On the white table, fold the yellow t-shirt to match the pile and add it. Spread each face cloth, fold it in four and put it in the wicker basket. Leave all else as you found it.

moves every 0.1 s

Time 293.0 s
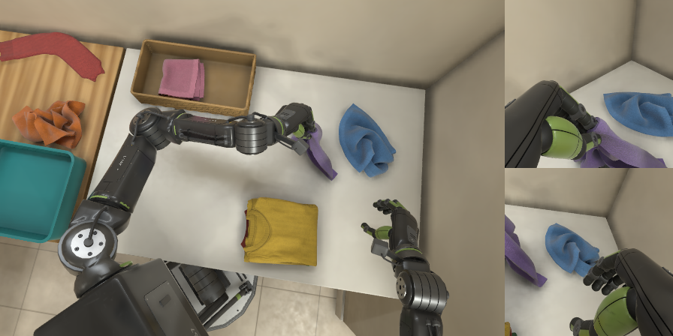C580 R571678255473593523559497581046t515516624i521577625m504577625r488578621l473580609e557635147 L534674310549586486455511412000t515461625i521449626m502452625r487454622l473451609e432671310

R500491489505505505500 L500461499505508500500t505461479i497524488e506479506
R499491489505505505500 L499461499505507500500t505460478m503510494e506479505
R499491489506505505500 L499461499504507499500t506459477i497525487m503511494e508481503
R498491490506505506500 L499461498504507499500
R498492490506505506500 L499462497505507499500t506458476i496526487
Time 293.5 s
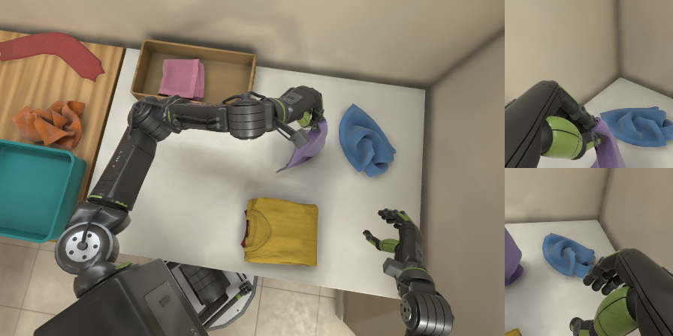C580 R571674250467588535566496575046t515516624i521577625m504577625r488578621l473580609e556636138 L534656309548587486444518419000t515461625i521449626m504452625r487454622l473451609e435660312

R498492490506506505500 L498462496505507499500t506457475i496527486m501512493
R498491489506505505500 L498462495505507499500t506456474
R498491489506505505500 L497461495505506499500t506455473m501513493
R498491490507505505500 L496461494505506499500t506455472i496527485m501513492
R497491490507505505500 L496462493504506499500t506454471
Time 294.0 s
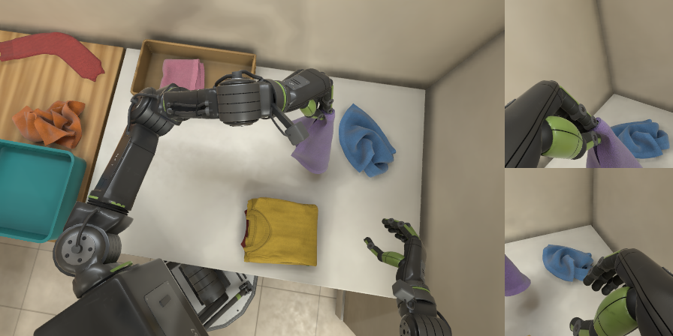C580 R570669245462579549575494566046t515516624i521577625m504577625r488578621l473580609e555638129 L533634307547588489434526430000t515461625i522449626m504452626r487454622l473451609e440650313

R497491490507504505500 L496463492504506499500t507453471i496528485m501514492
R498492491506504504500 L495465493504506498500t507453470i496529484
R498493492505504503500 L495469493504505498500t507452469i496530483
R498493493505503503500 L496475494503504499500t507452468m501515491
R498494494504502503500 L497479495503503499500t508451467i495531483
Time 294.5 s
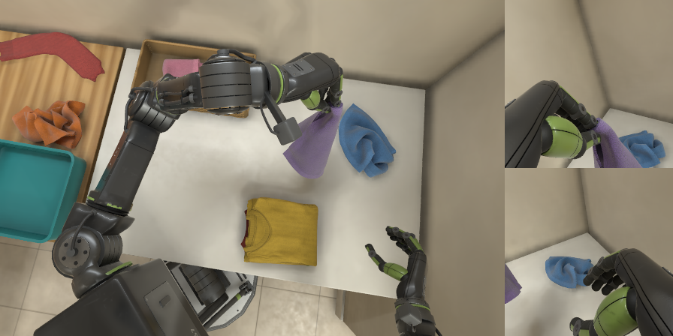C580 R569665241461570560580493560046t515516624i521577625m504577625r488578621l473580609e553639122 L531617303548587490428532438000t515460625i522449626m505452626r487454622l473451609e443641311

R498496495503502502500 L497483497502502499500
R498497497502501501500 L497487497501502499500i495531482e501491499
Re499497498 L498493498e499493500
R499498500501500500500 Le500499500
hold
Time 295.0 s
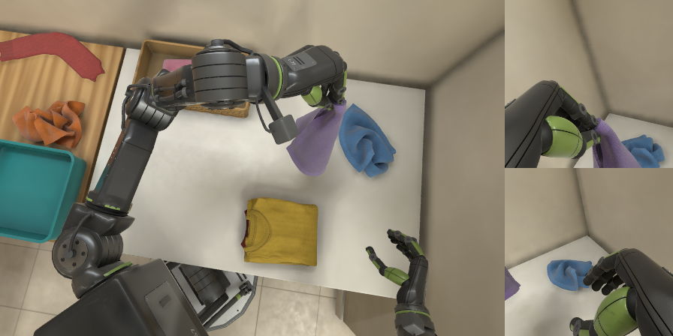C580 R569664240460567563581493558046t515516624i521577625m504577625r488578621l473580609e552639120 L530611302548587490427534441000t516460625i522449626m504452626r487454622l473451609e444637311

hold
R499499499
hold
L498499500
R498499500 L498499501
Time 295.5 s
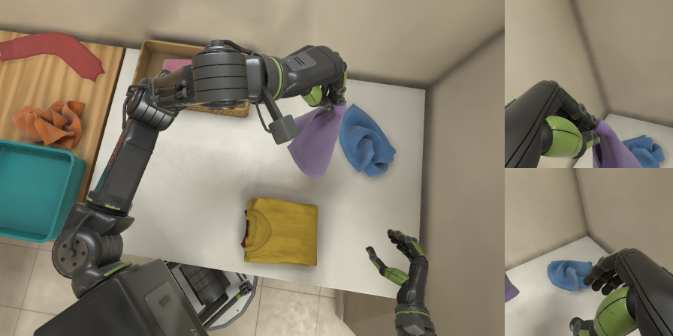C580 R569664240460567563581493558046t515516624i521577625m504577625r488578621l473580609e552639119 L530612302548587490427534441000t516460625i522449626m504452626r487454622l473451609e444638311

hold
R498499500
hold
hold
hold
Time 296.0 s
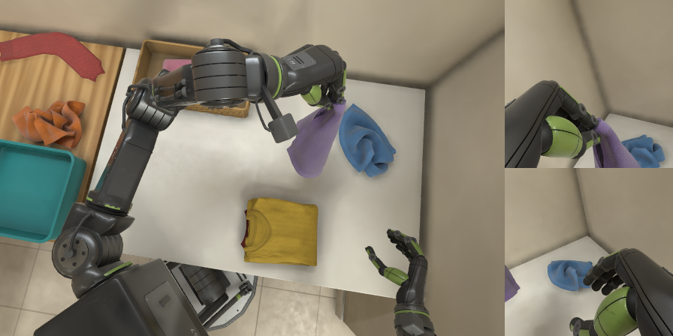C580 R569664240460567563581493558046t515516624i521577625m504577625r488578621l473580609e552639120 L530612303548587490427534441000t516460625i522449626m504452626r487454622l473451609e444638311

hold
hold
hold
hold
hold
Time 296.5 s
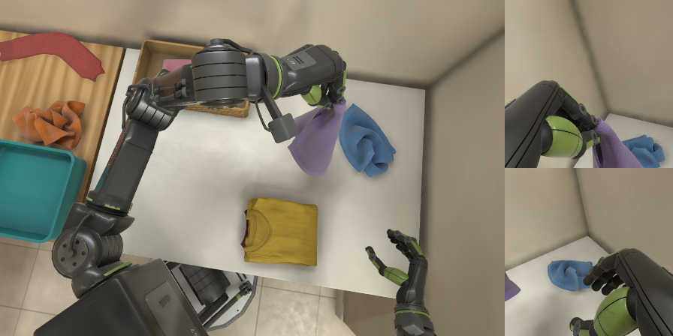C580 R569664240460567563581493558046t515516624i521577625m504577625r488578621l473580609e552639120 L530612303548587490427534441000t516460625i522449626m504452626r487454622l473451609e444638311

hold
hold
hold
hold
hold
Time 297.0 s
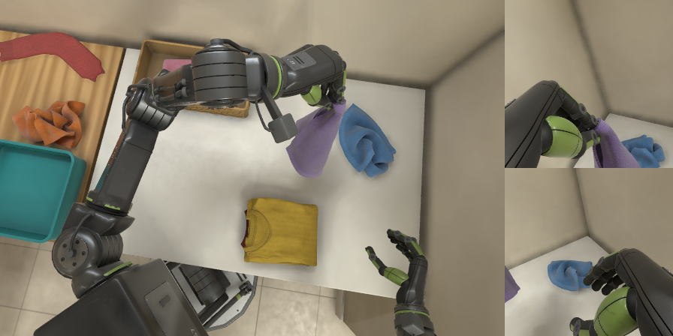C580 R569664240460567563581493558046t515516624i521577625m504577625r488578621l473580609e552639120 L530612303548587490427534441000t516460625i522449626m504452626r487454622l473451609e444638311

hold
hold
hold
hold
hold
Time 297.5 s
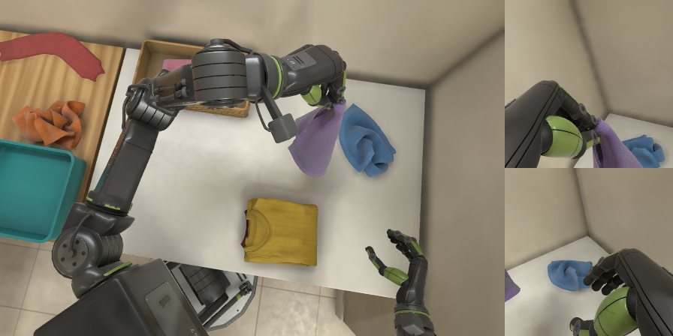C580 R569664240460567563581493558046t515516624i521577625m504577625r488578621l473580609e552639120 L530612303548587490427534441000t516460625i522449626m504452626r487454622l473451609e444638311

hold
hold
hold
hold
hold
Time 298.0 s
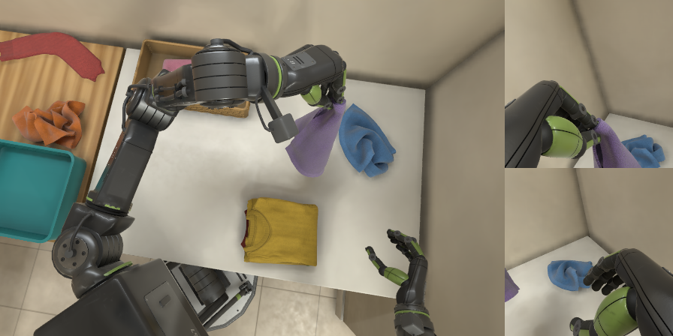C580 R569664240460567563581493558046t515516624i521577625m504577625r488578621l473580609e552639120 L530612303548587490427534441000t516460625i522449626m504452626r487454622l473451609e444638311

hold
hold
hold
hold
hold
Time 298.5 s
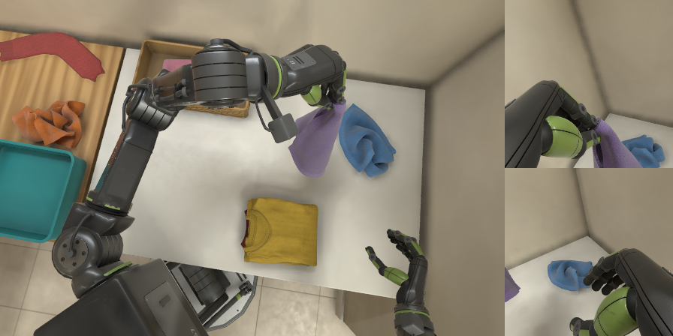C580 R569664240460567563581493558046t515516624i521577625m504577625r488578621l473580609e552639120 L530612303548587490427534441000t516460625i522449626m504452626r487454622l473451609e444638311

hold
hold
hold
hold
hold
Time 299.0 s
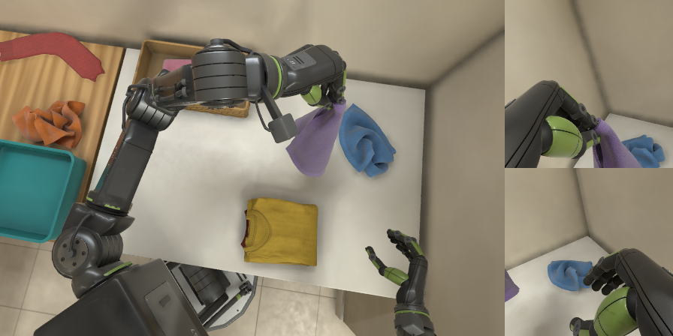C580 R569664240460567563581493558046t515516624i521577625m504577625r488578621l473580609e552639120 L530612303548587490427534441000t516460625i522449626m504452626r487454622l473451609e444638311

hold
hold
hold
hold
hold
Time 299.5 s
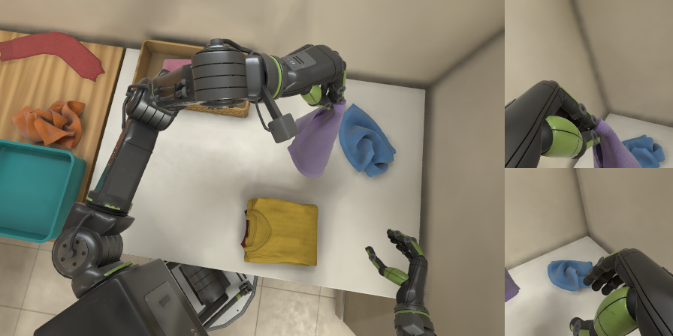C580 R569664240460567563581493558046t515516624i521577625m504577625r488578621l473580609e552639120 L530612303548587490427534441000t516460625i522449626m504452626r487454622l473451609e444638311

hold
hold
hold
B499500502
B497500509
B492500520
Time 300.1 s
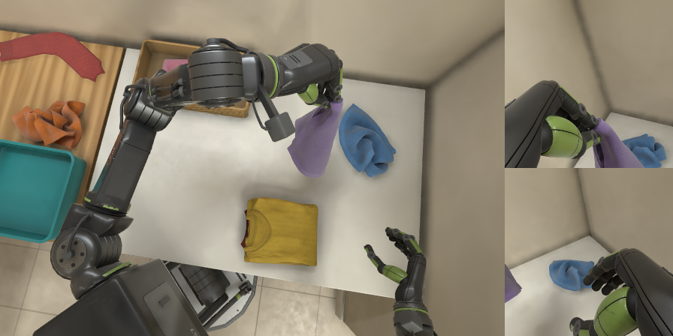C580 R568664242459567562580493560046t515516624i521577625m504577625r488578621l473580609e552639120 L528612304548587491428534440000t516460625i522449626m504452626r487454622l473451609e442638311

B488500532
B483501543
B480501552
L497499500 B476500561
B474499567
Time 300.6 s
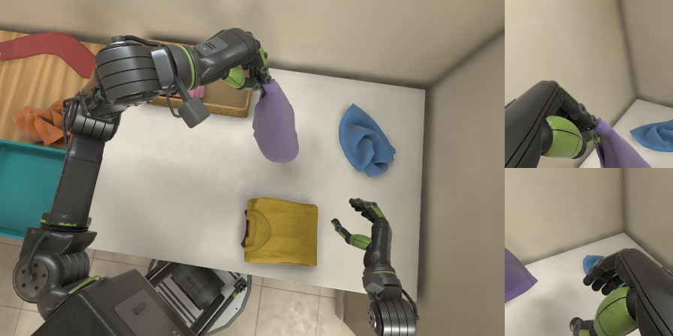C580 R549664256450567555569493572046t515516624i521577625m504577625r488578621l473580609e554639135 L500612311549587499438534429000t516460625i522449626m504453625r487454622l473451609e413638304

B472499573
B471500577
B470500579
B470499579
B470499577
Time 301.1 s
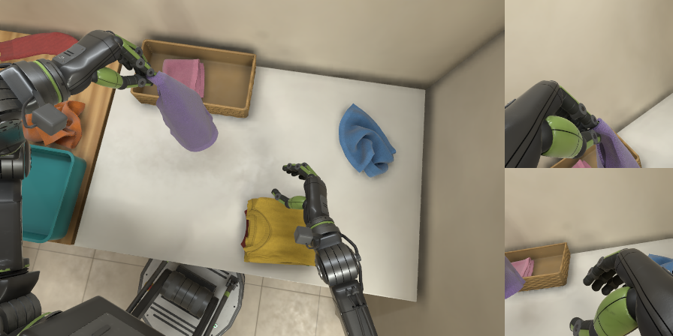C580 R509664276435567537543493590046t515516624i521577625m504577625r488578621l473580609e552639160 L445612313547587514464534413000t516459625i522448626m504453625r487454622l473451609e369638282

B471500574
B473500570
B476500564
R500499500 B479500556
B483500547
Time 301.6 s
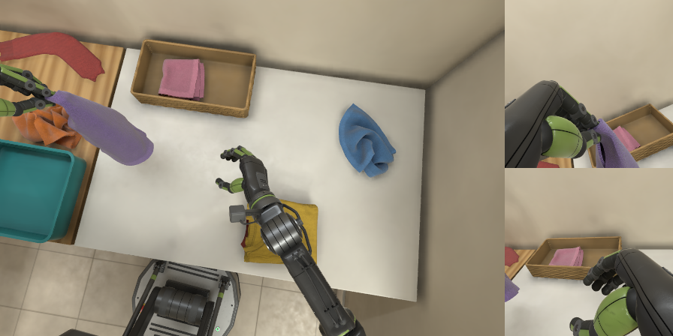C580 R475664282428567520521493598046t515516624i521577625m504577625r488578621l473580609e544639181 L404612303543587525485534407000t516459625i522448626m504453625r487454622l473451609e337638254

B486500536
B490500526
B494500514
hold
hold
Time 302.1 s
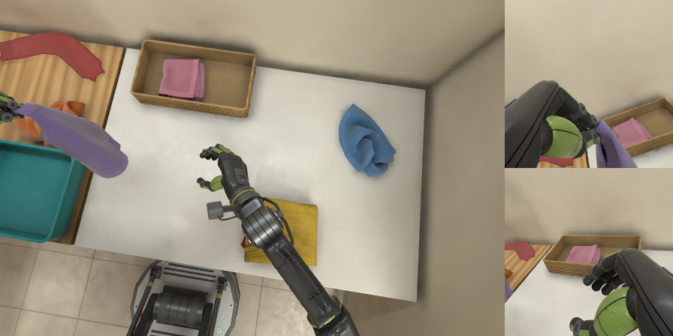C580 R466664282427567515514493599046t515516624i521577625m504577625r488578621l473580609e540639187 L394612298541587528492534406000t516459625i522448626m504453625r487454622l473451609e328638242

hold
hold
hold
hold
hold
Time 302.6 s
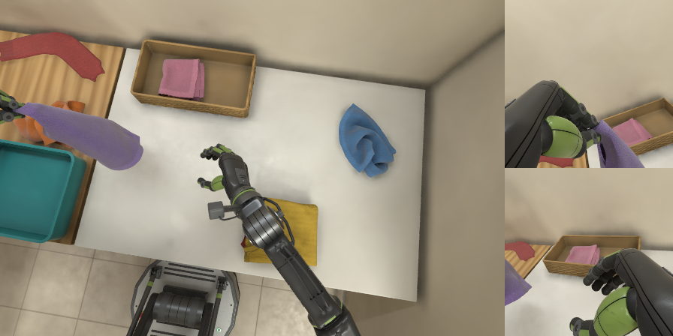C580 R466664282427567515514493599046t515516624i521577625m504577625r488578621l473580609e541639187 L394612298541587528491534406000t516459625i522448626m504453625r487454622l473451609e328638242

hold
L500500500
hold
hold
hold
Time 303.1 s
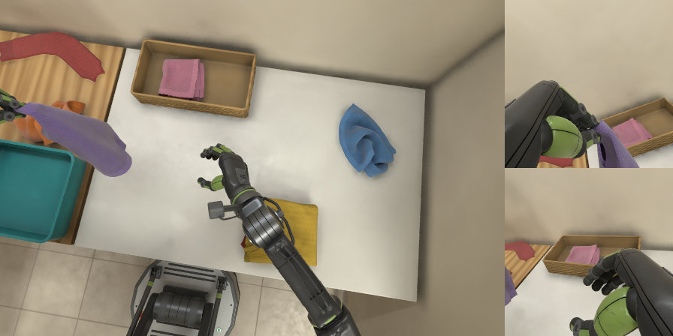C580 R466664283427567515514493599046t515516624i521577625m504577625r488578621l473580609e541639187 L394612299541587528491534406000t516459625i522448626m504453625r487454622l473451609e328638242

hold
hold
hold
hold
hold
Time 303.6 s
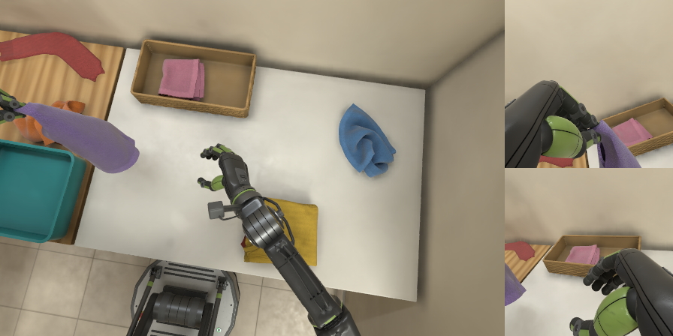C580 R466664283427567515514493599046t515516624i521577625m504577625r488578621l473580609e541639187 L394612299541587528491534406000t516459625i522448626m504453625r487454622l473451609e328638242

hold
hold
hold
hold
hold
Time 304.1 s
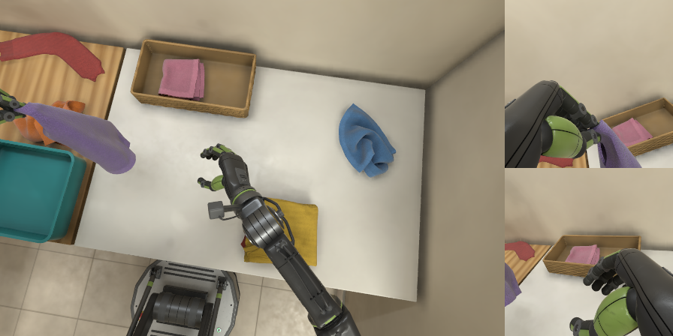C580 R466664283427567515514493599046t515516624i521577625m504577625r488578621l473580609e541639187 L394612299541587528491534406000t516459625i522448626m504453625r487454622l473451609e328638242

hold
hold
hold
hold
hold
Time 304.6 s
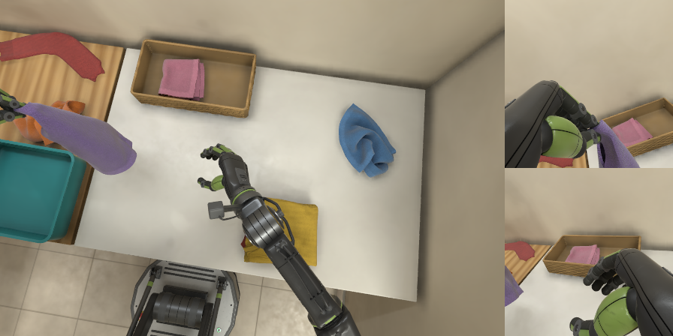C580 R466664283427567515514493599046t515516624i521577625m504577625r488578621l473580609e541639187 L394612299541587528491534406000t516459625i522448626m504453625r487454622l473451609e328638242

hold
hold
hold
hold
hold
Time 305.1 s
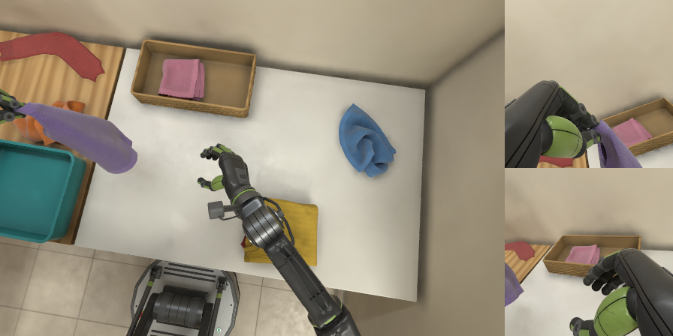C580 R466664283427567515514493599046t515516624i521577625m504577625r488578621l473580609e541639187 L394612299541587528491534406000t516459625i522448626m504453625r487454622l473451609e328638242

hold
hold
hold
hold
hold
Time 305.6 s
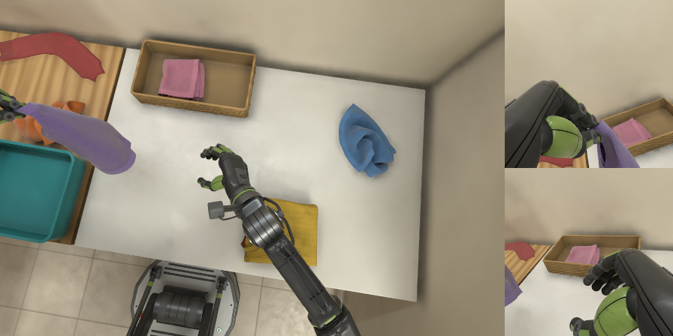C580 R466664283427567515514493599046t515516624i521577625m504577625r488578621l473580609e541639187 L394612299541587528491534406000t516459625i522448626m504453625r487454622l473451609e328638242

hold
hold
hold
hold
hold
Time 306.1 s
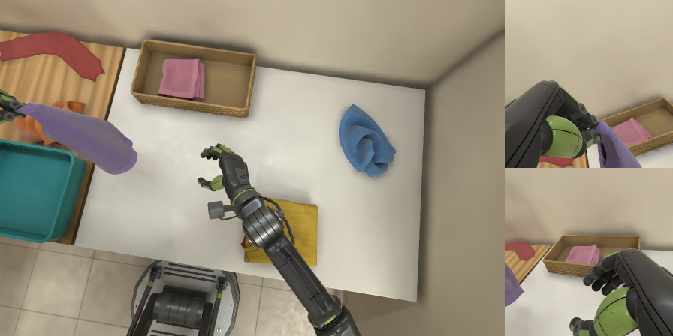C580 R466664283427567515514493599046t515516624i521577625m504577625r488578621l473580609e541639187 L394612299541587528491534406000t516459625i522448626m504453625r487454622l473451609e328638242

hold
hold
hold
hold
hold
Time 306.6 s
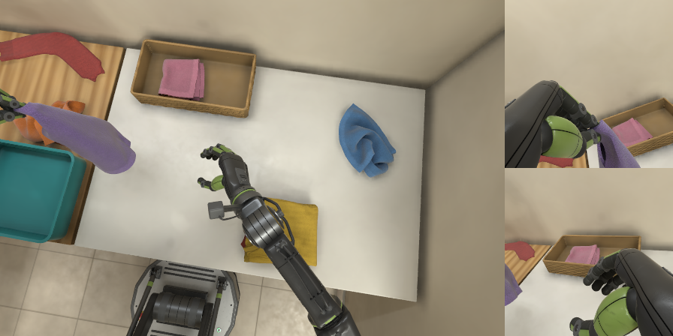C580 R466664283427567515514493599046t515516624i521577625m504577625r488578621l473580609e541639187 L394612299541587528491534406000t516459625i522448626m504453625r487454622l473451609e328638242

hold
hold
hold
hold
hold
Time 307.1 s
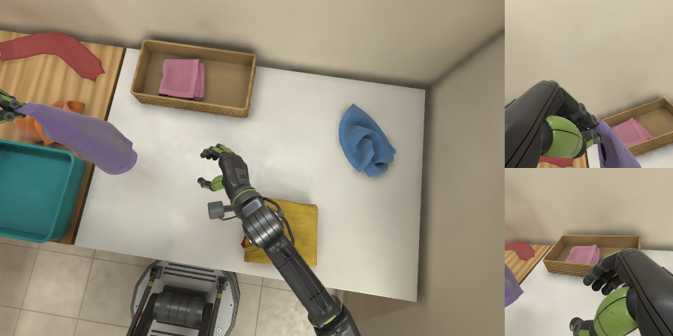C580 R466664283427567515514493599046t515516624i521577625m504577625r488578621l473580609e541639187 L394612299541587528491534406000t516459625i522448626m504453625r487454622l473451609e328638242

hold
hold
hold
hold
hold
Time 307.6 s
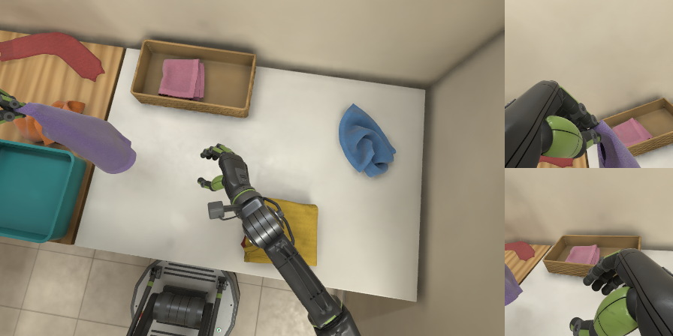C580 R466664283427567515514493599046t515516624i521577625m504577625r488578621l473580609e541639187 L394612299541587528491534406000t516459625i522448626m504453625r487454622l473451609e328638242

hold
hold
hold
hold
hold
hold
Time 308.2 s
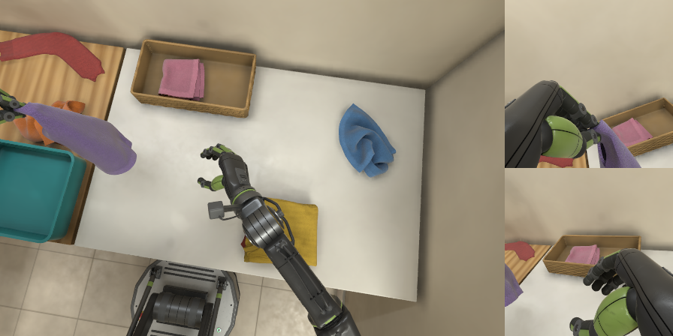C580 R466664283427567515514493599046t515516624i521577625m504577625r488578621l473580609e541639187 L394612299541587528491534406000t516459625i522448626m504453625r487454622l473451609e328638242

hold
hold
hold
R499499499500501500500 L500498499500499500500
R499499498500502500500 L501498499500498499500
R499499497500502501500 L502499499500496499500
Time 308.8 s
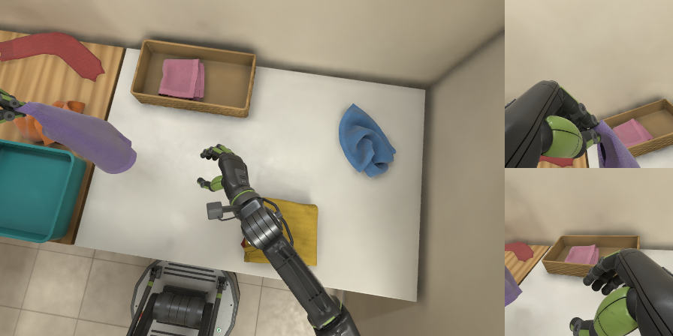C580 R466664282427567516516493599046t515516624i521577625m504577625r488578621l473580609e541638187 L395612299541587528493534406000t516459625i522448626m504453625r487454622l473451609e328638242

R499498496500503501500 L503500499499495499500
R498498496500504501500 L504499499499494498500
R497498495500505501500 L505498500499494498500
R497499495500505501500 L505498500500493498500
R497499494500506501500 L506498500500491498500
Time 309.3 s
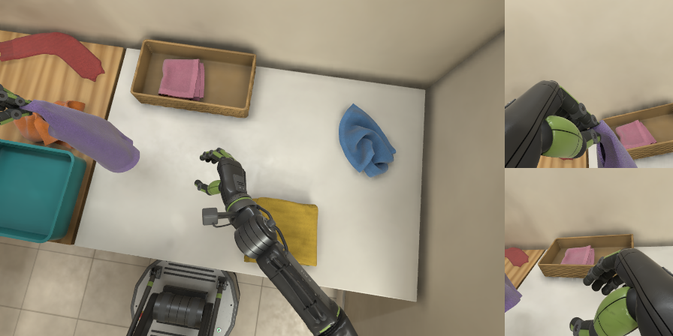C580 R465663281427565522524494597046t515516624i521577625m504577625r488578621l473580609e541638185 L397612299540586532506533406000t516459625i522448626m504453625r487454622l473451609e331636244

R497499494500507501500 L507499501499490497500
R496498494500507502500 L508499501499489497500
R496498494500507502500 L508499500499489497500
R495498494500508502500 L508499500499489497500
R495498494500508502500 L507498501499489496500
